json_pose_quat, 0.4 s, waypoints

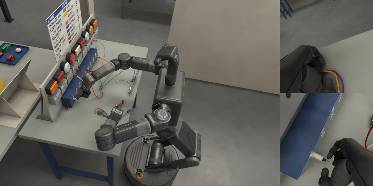R 626 19 65, 37 55 -75, 8 -82 -57, 13, tips 16 28 106, 17 67 107, 7 44 68, -11 42 59, -22 40 55. L 372 266 -4, 34 3 -94, 9 -100 0, 22, tips 18 -20 106, 17 -72 107, 7 -44 74, -10 -40 66, -21 -39 60. Base. Camera 72 984 1299, 8 -68 -73, -98 -20 8
{"right": {"position": [0.626, 0.019, 0.065], "rotation": [0.301, -0.934, 0.021, -0.190], "gripper": 0.013, "thumb": [0.016, 0.028, 0.106], "index": [0.017, 0.067, 0.107], "middle": [0.007, 0.044, 0.068], "ring": [-0.011, 0.042, 0.059], "little": [-0.022, 0.040, 0.055]}, "left": {"position": [0.372, 0.266, -0.004], "rotation": [0.007, -0.984, -0.044, -0.175], "gripper": 0.022, "thumb": [0.018, -0.020, 0.106], "index": [0.017, -0.072, 0.107], "middle": [0.007, -0.044, 0.074], "ring": [-0.010, -0.040, 0.066], "little": [-0.021, -0.039, 0.060]}, "base": [0.000, 0.000, 0.000]}

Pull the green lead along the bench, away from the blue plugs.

{"right": {"position": [0.554, -0.027, 0.115], "rotation": [0.264, -0.948, -0.062, -0.168], "thumb": [0.017, 0.028, 0.106], "middle": [0.006, 0.044, 0.074], "ring": [-0.010, 0.040, 0.065], "little": [-0.022, 0.040, 0.058]}, "left": {"position": [0.372, 0.266, 0.036], "rotation": [0.008, -0.983, -0.044, -0.177], "gripper": 0.000, "thumb": [0.017, -0.032, 0.103], "index": [0.018, -0.063, 0.105], "middle": [0.007, -0.044, 0.071], "ring": [-0.010, -0.040, 0.063], "little": [-0.021, -0.039, 0.058]}, "base": [0.000, -0.001, 0.000]}
